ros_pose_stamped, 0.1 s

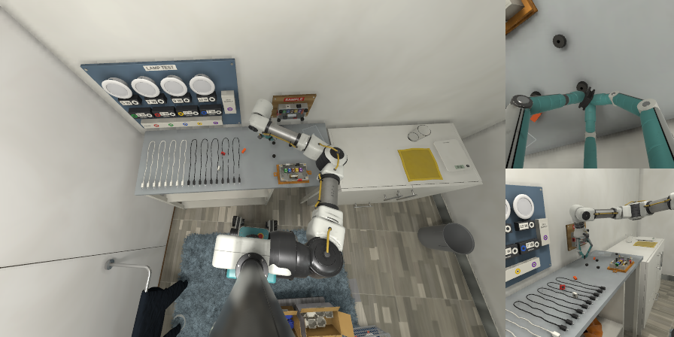R 664 -39 79, 9 -20 -98, 75 66 -7, 5, tips 0 -14 199, 5 4 198, -5 4 198. Base. Camera 109 9 1042, 34 3 -94, 10 -99 0
pose: {position: {x: 0.6640, y: -0.0392, z: 0.0787}, orientation: {x: 0.407, y: 0.907, z: -0.074, w: 0.082}}
gripper: {position: 0.0051}
thumb: {thumb_x: 0.0000, thumb_y: -0.0137, thumb_z: 0.1992}
index: {index_x: 0.0046, index_y: 0.0041, index_z: 0.1985}
middle: {middle_x: -0.0055, middle_y: 0.0043, middle_z: 0.1979}
base: {forward: 0.0000, left: 0.0000, turn_left: 0.000}

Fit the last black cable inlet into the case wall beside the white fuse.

pose: {position: {x: 0.6176, y: -0.0641, z: 0.0846}, orientation: {x: 0.182, y: 0.981, z: -0.047, w: 0.039}}
gripper: {position: 0.0000}
thumb: {thumb_x: 0.0000, thumb_y: -0.0028, thumb_z: 0.1952}
index: {index_x: -0.0009, index_y: -0.0054, index_z: 0.1953}
middle: {middle_x: -0.0015, middle_y: -0.0027, middle_z: 0.1959}
base: {forward: -0.0001, left: -0.0001, turn_left: 0.000}
